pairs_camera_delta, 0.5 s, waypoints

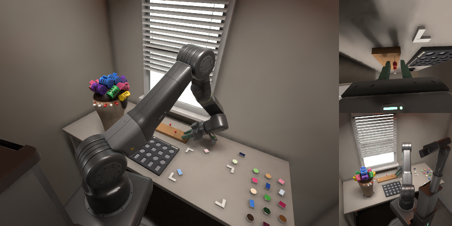R 90 130 937, -71 35 61, -43 48 -77, 28. Base. Camera 672, 6 -83 -56

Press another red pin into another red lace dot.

position x=+0 y=-6 z=-3 rotation rx=-0.3 ry=+0.3 rz=-0.4 grip=-28 | base forward=+0 left=+0 turn_left=+0.0
